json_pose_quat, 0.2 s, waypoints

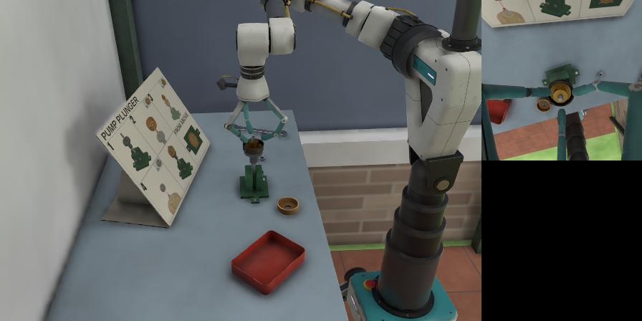R 475 -96 965, 0 -1 -100, -79 -61 1, 42, tips 0 -28 167, 24 14 168, -24 14 168. Camera 612 975 1625, -8 -83 -55, -99 11 -3
{"arm": {"position": [0.475, -0.096, 0.965], "rotation": [0.004, 0.898, -0.440, 0.002], "gripper": 0.042, "thumb": [0.000, -0.028, 0.167], "index": [0.024, 0.014, 0.168], "middle": [-0.024, 0.014, 0.168]}}

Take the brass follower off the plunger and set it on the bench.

{"arm": {"position": [0.476, -0.093, 0.951], "rotation": [0.000, 0.898, -0.440, 0.003], "gripper": 0.043, "thumb": [0.000, -0.028, 0.168]}}
